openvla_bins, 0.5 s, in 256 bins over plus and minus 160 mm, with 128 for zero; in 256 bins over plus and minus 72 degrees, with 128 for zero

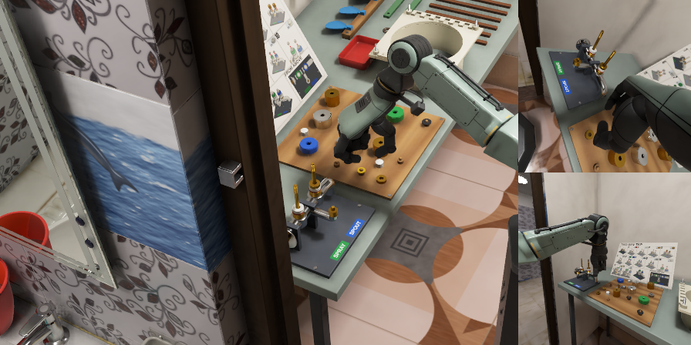R 234 -30 1845, 25 70 67, -97 23 12, 15, tips 22 32 129, 23 81 131, 8 52 89, -13 48 80. Camera 1347, -10 -72 -68

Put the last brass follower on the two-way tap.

151 149 163 127 120 120 34 128 128 128 128 128 128 128 128 128 128 128 128
